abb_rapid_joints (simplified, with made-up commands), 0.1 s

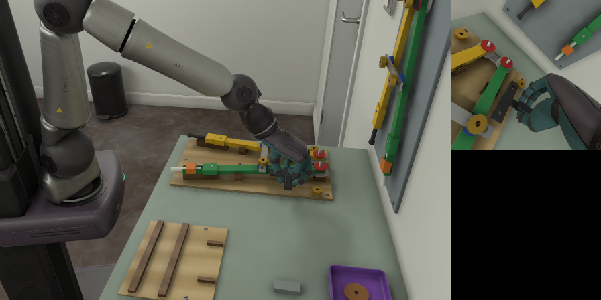R joints 36 17 30 106 -32 25 27, 554 -97 56, -2 -7 -100, 97 -22 0, 13, tips 15 34 124, 24 62 125, 6 62 125, -10 40 59, -21 39 54. Torso joints 492. Base. Camera 334 -785 593, 9 83 -54, 99 -12 -1
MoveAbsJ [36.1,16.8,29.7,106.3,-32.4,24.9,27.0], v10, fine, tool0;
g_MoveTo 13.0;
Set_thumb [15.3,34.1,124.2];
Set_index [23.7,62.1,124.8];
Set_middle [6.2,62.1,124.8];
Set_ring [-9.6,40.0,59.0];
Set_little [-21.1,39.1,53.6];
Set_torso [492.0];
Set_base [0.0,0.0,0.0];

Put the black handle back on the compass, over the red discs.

MoveAbsJ [46.4,19.0,42.0,100.4,-23.0,29.4,7.4], v500, fine, tool0;
g_MoveTo 0.0;
Set_thumb [17.0,50.7,118.7];
Set_index [22.7,54.7,122.8];
Set_middle [5.7,53.4,121.2];
Set_ring [-9.7,40.6,57.8];
Set_little [-21.0,40.1,52.3];
Set_base [-0.1,0.0,0.0];
